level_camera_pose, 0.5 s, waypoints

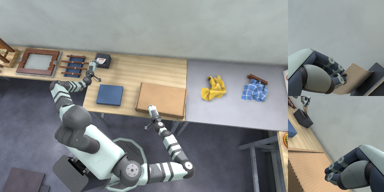R -10 1233 412, -14 88 46, -24 -48 84, 0, tips 13 34 104, 20 41 105, 5 40 105, -9 35 50. L -448 1262 831, 13 66 74, -11 75 -65, 0, tips 13 -36 104, 21 -43 104, 4 -43 105, -8 -36 47. Base. Camera 1397, -4 92 38, 100 4 0
R497808353486588546476452584000t500500500i500500500m500500500r500500500 L388815458513566574489575435000t500500500i500500500m500500500r500500500 B500500500

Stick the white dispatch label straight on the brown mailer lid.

Rt500504499i500499500m500499499 L387799454514566574489575435000t504475487i496512494m500514491r500500501
